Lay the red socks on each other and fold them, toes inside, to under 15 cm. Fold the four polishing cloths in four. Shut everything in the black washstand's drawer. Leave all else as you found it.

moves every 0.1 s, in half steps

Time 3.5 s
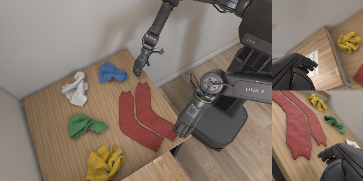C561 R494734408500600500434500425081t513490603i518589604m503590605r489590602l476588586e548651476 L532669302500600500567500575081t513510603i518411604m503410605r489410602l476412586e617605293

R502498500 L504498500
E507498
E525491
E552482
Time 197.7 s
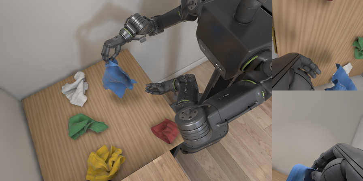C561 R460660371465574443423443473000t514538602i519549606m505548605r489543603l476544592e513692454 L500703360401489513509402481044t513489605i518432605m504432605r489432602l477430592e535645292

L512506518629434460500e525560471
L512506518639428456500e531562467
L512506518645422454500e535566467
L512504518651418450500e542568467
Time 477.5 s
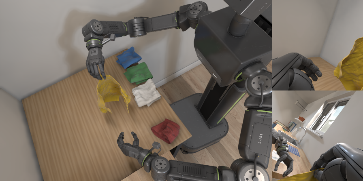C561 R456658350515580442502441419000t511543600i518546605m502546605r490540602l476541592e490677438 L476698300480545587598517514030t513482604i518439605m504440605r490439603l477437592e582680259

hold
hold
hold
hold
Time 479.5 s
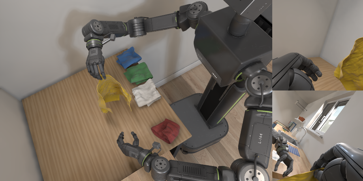C561 R456658350515580442502441419000t511543600i518546605m502546605r490540602l476541592e490677438 L476698300480545587598517514030t513482604i518439605m504440605r490439603l477437592e582680259

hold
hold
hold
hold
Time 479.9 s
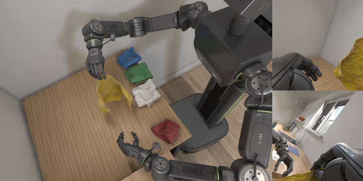C561 R456658350515580442502441419000t511543600i518546605m502546605r490540602l476541592e490677438 L476698300480545587598517514030t513482604i518439605m504440605r490439603l477437592e582680259

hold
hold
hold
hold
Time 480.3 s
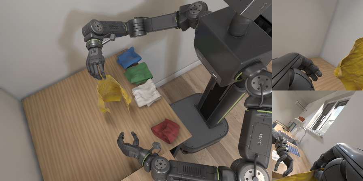C561 R456658350515580442502441419000t511543600i518546605m502546605r490540602l476541592e490677438 L476698300480545587598517514030t513482604i518439605m504440605r490439603l477437592e582680259

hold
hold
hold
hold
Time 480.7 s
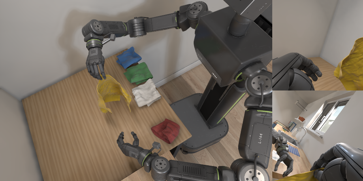C561 R456658350515580442502441419000t511543600i518546605m502546605r490540602l476541592e490677438 L476698300480545587598517514030t513482604i518439605m504440605r490439603l477437592e582680259

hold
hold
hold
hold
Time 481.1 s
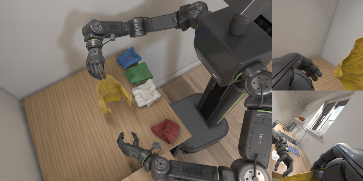C561 R456658350515580442502441419000t511543600i518546605m502546605r490540602l476541592e490677438 L476698300480545587598517514030t513482604i518439605m504440605r490439603l477437592e582680259

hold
L509498521t500501500i500499500m500499500r500499500l500499500
L514498540t500502500m500498500r500498500
L518496555
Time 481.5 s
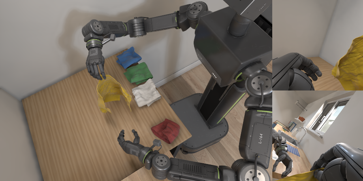C561 R456658350515580442502441419000t511543600i518546605m502546605r490540602l476541592e490677438 L477698304480545587598517514032t513483604i518439605m504438605r490438603l477437592e582680259

L519496560i500498500l500498500
L520496562t500501500
L520496562t500501500i500498500m500499500r500499500l500498500
L520496562
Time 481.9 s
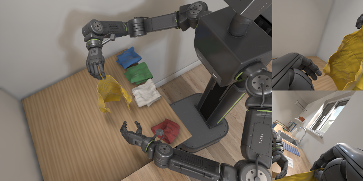C561 R456658350515580442502441419000t511543600i518546605m502546605r490540602l476541592e490677438 L480697313480546587597518514034t512484604i518437605m504437605r489437603l477435592e583678258

L519496560t500501500e491480496
L516498545e491480496
L511498526
hold
